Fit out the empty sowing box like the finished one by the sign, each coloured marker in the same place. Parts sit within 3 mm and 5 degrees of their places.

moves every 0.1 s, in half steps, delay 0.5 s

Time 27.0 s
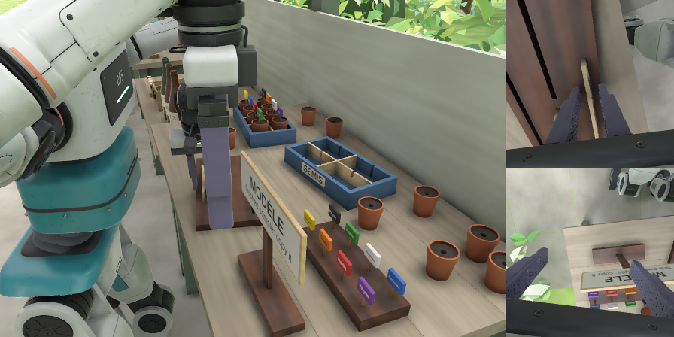C530 R489566347500600500493500600128e442532300 L465637464498598520401500489028e476537517

hold
L499502501
hold
hold
hold
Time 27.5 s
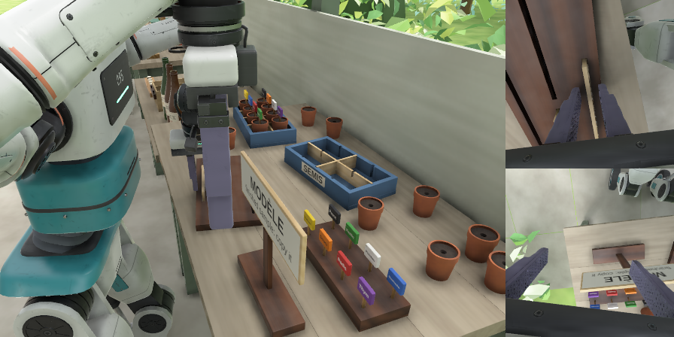C530 R489566347500600500493500600128e442532300 L465637464497598520401500488012e476538517

L500478500
L504452502500504500500
L524432502500516500500
L549426503501528501500
L578442505501534501500e482472513
L596462504500536500500
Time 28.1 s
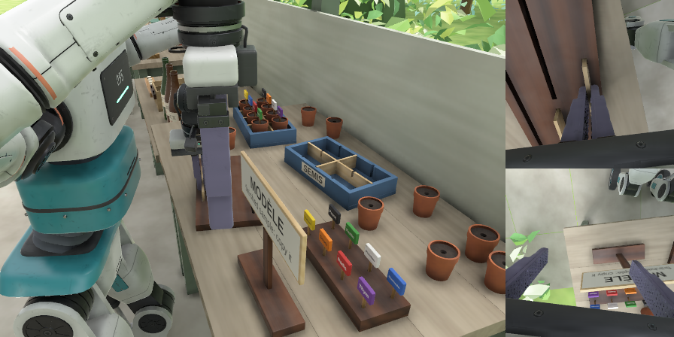C530 R490566347500600500493500600128e442532300 L465636464497598521401500488005e476536518

L607478504501536499500
L610488505501538499500
L610496505500538497500
L612500506500538497500
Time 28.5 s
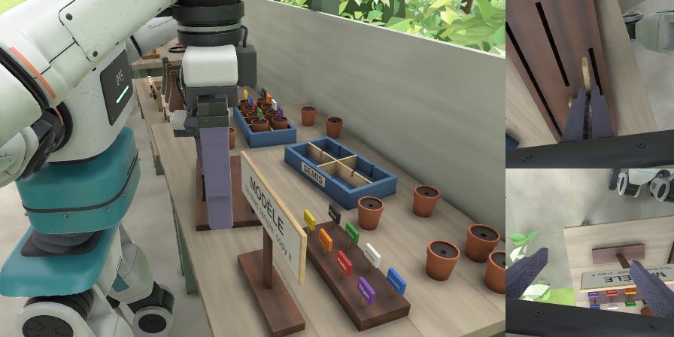C530 R489566347500600500493500600128e442532300 L473621465500598520400500503005e471529522

L610500505500538497500e512514484
L610500505500538497500e514512479
L610502505500538497500e517518477
L612502503500536497500e518522470
